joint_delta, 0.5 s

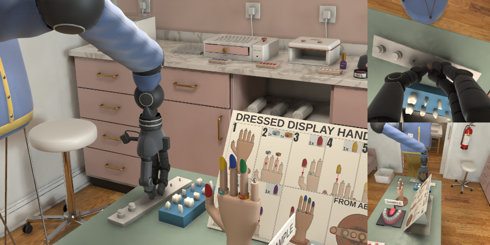R joints 102 3 -116 112 -62 2 101, 566 140 42, 0 0 -100, -10 100 0, 3, tips 0 -14 177, 15 16 179, -15 9 177. Torso joints 715. Camera 1250 -1059 715, -42 85 -33, 90 43 -3

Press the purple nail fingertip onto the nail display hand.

R523506517512491523508497t500505499i500494498m500500500 T502
